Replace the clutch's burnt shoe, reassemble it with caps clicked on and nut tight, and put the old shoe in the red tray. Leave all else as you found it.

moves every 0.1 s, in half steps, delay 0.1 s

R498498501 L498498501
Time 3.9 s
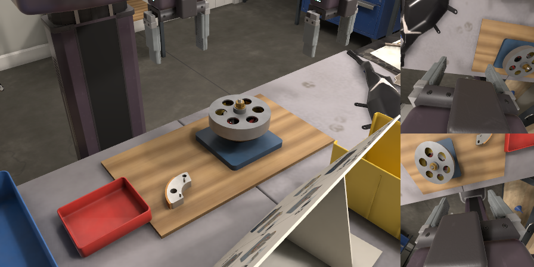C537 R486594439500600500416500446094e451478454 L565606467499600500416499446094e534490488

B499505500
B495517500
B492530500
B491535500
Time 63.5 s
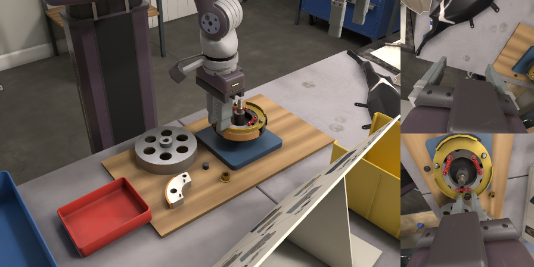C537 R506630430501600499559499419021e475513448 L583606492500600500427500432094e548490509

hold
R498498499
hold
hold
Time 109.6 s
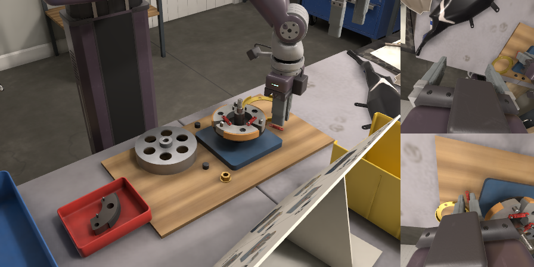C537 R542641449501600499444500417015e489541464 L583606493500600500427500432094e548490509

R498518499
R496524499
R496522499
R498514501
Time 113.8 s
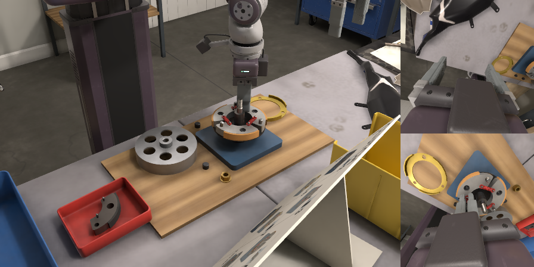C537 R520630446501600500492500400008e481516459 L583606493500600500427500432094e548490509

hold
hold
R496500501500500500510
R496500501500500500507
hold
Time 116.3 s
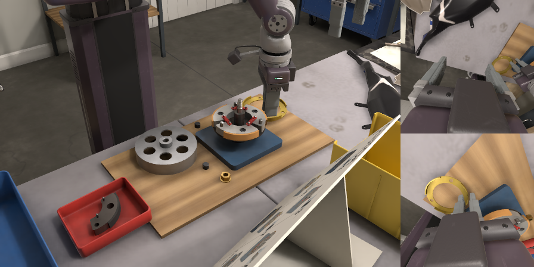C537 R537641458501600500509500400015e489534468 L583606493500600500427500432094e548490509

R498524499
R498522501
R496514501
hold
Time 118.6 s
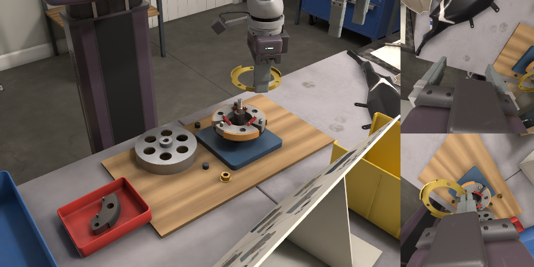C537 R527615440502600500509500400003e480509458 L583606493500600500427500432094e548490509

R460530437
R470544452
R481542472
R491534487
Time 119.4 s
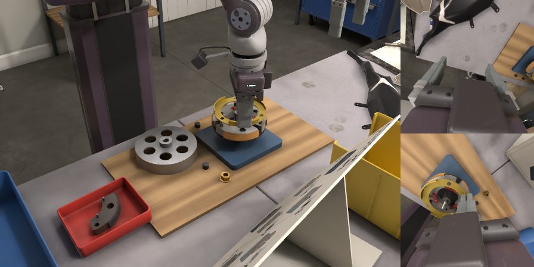C537 R518625424501600499509499400003e477516448 L583606493500600500427500432094e548490509

hold
R498502501
R496508501
R496510501
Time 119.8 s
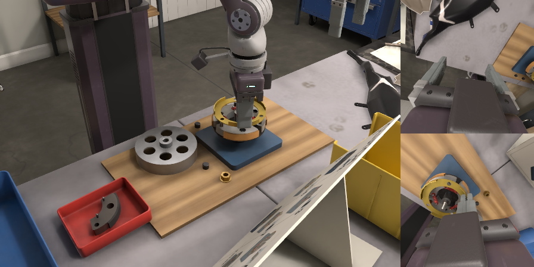C537 R518626424501600499509499400003e477517448 L583606493500600500427500432094e548490509

R498510501
R498506501
hold
hold
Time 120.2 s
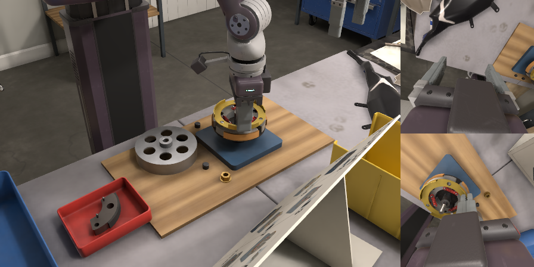C537 R518628424502600500509499400003e478518447 L583606492500600500427500432094e548490509

hold
R498502501
R498504501
R498506501
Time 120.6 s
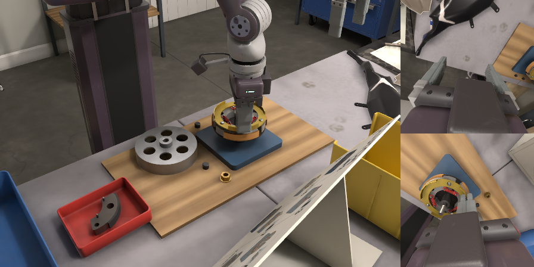C537 R518629424501600499509499400003e478519447 L583606492500600500427500432094e548490509

R498506501
R498504501
hold
hold
R498502501501500498511
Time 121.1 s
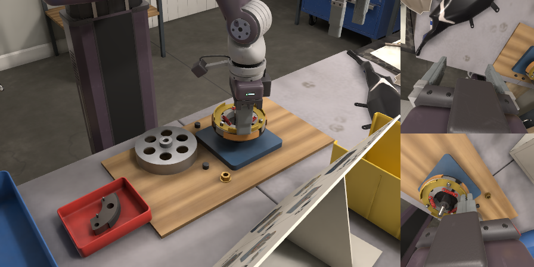C537 R518630424501600499509499400003e478520447 L583606493500600500427500432094e548490509

hold
hold
hold
R498490499
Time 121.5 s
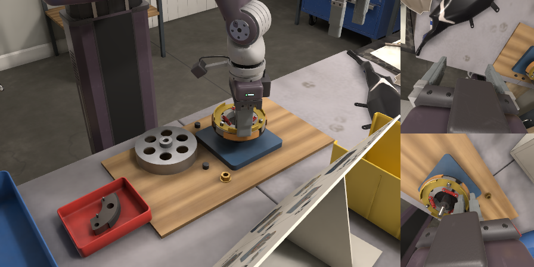C537 R518630424501600500509500400014e478520447 L583606493500600500427500432094e548490509

R498474499
R495454505500502500507
R485438515500506500500
R473442530500514500500
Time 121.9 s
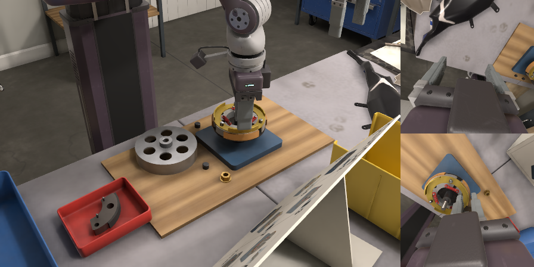C537 R518624425501600500507500400021e477516448 L583606492500600500427500432094e548490509

R458460546500522500500
R443488561500530500500
R434514573502536501500
R431538574502538501500
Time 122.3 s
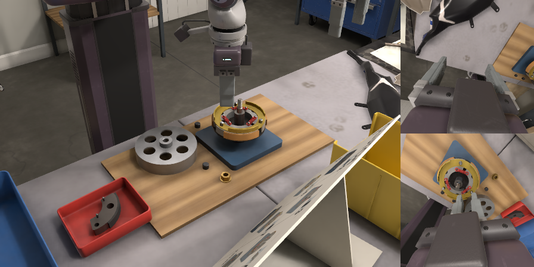C537 R508618435502600499490499401021e473504453 L583606493500600500427500432094e548490509

R436554571502536501500
R443566563502532501500
R452576553502526501500
R464572538500518500500
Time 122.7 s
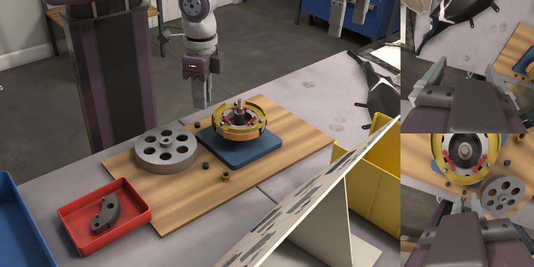C537 R496631450501600499465500406021e474507458 L583606493500600500427500432094e548490509

R480556519500510500500
R489534509
hold
R498500501
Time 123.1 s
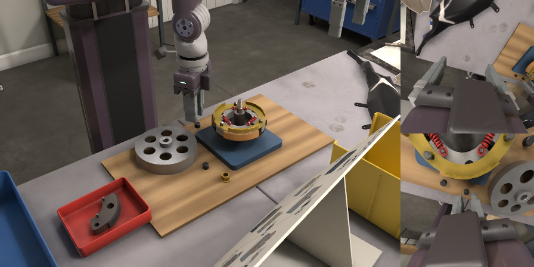C537 R492642454501600500459500409021e477516460 L583606492500600500427500432094e548490509

hold
hold
R498508499
R500520500
R500524500
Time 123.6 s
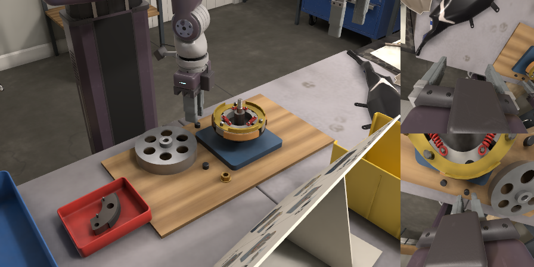C537 R493642453501600500459500409021e477517459 L583606493500600500427500432094e548490509

R498522501
R498512501
hold
hold
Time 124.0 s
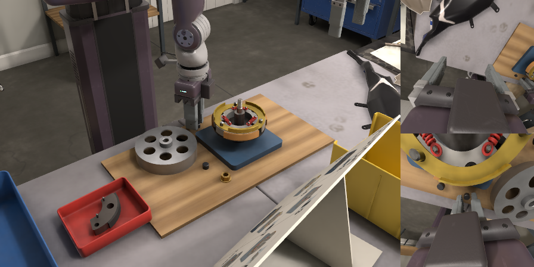C537 R493647454501600500459500409021e478522459 L583606492500600500427500432094e548490509

R496500499500500500479
hold
hold
R498498501
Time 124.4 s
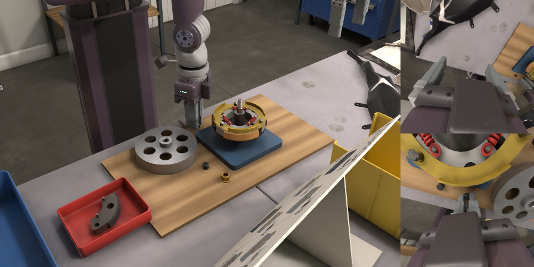C537 R493647453501600500459500409013e478522459 L583606493500600500427500432094e548490509

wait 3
R500486500
R500470500
R501448496500494500500
R503430488500486500500
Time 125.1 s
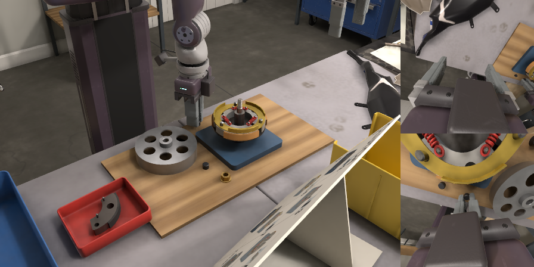C537 R493644453501600500459500409013e477519459 L583606492500600500427500432094e548490509

R511420474500468500500
R522422458500448500500
R531436442499428502500
R536456431499414502500
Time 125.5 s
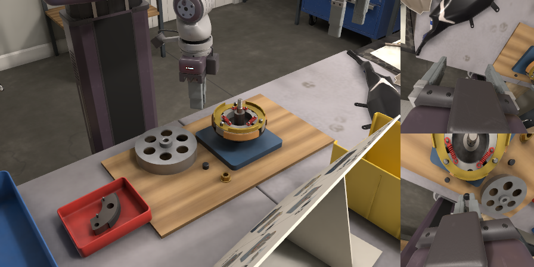C537 R496629448502600500481500402013e473506458 L583606493500600500427500432094e548490509

R537480427498408501500
R536498431498414499500
R527512449498436499500
R515518469498462499500
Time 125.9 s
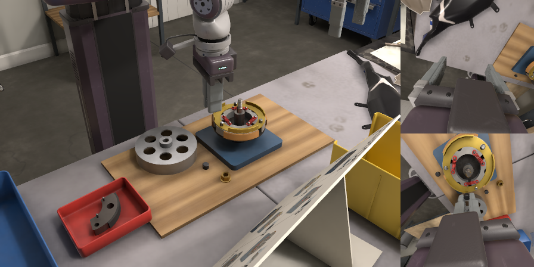C537 R504623434501600500543500410013e472506451 L583606492500600500427500432094e548490509

R506512487499482498500
R501504496499494498500
hold
hold
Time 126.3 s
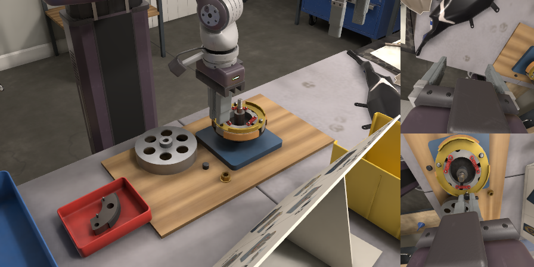C537 R506626430501600500559499419013e473510449 L583606493500600500427500432094e548490509

R498504501
R498508501
R498510501
R498510501
